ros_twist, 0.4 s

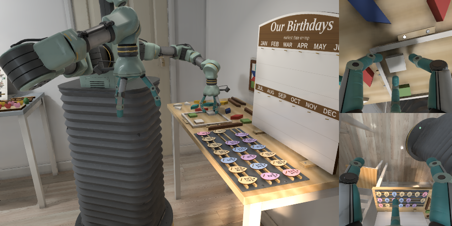R 276 -353 258, 0 0 -100, 0 100 0, 142, tips 0 -82 147, 71 41 147, -71 41 147. L 436 350 34, 2 0 -100, 72 -69 1, 67, tips 0 42 147, 36 -21 147, -36 -20 147. Base. Camera 604 -1030 468, -28 91 -31, 96 28 -4

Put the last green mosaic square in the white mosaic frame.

right_twist: {linear: {x: 0.000, y: 0.000, z: 0.000}, angular: {x: 0.00, y: 0.00, z: 0.00}}
right_gripper: {position: 0.142}
right_thumb: {thumb_x: 0.000, thumb_y: 0.000, thumb_z: 0.000}
right_index: {index_x: 0.000, index_y: 0.000, index_z: 0.000}
right_middle: {middle_x: 0.000, middle_y: 0.000, middle_z: 0.000}
left_twist: {linear: {x: 0.165, y: -0.073, z: 0.063}, angular: {x: -0.02, y: 0.00, z: 0.37}}
left_gripper: {position: 0.068}
left_thumb: {thumb_x: 0.000, thumb_y: 0.000, thumb_z: 0.000}
left_index: {index_x: 0.000, index_y: 0.000, index_z: 0.000}
left_middle: {middle_x: 0.000, middle_y: 0.000, middle_z: 0.000}
cmd_vel: {linear: {x: 0.000, y: 0.000}, angular: {z: 0.000}}
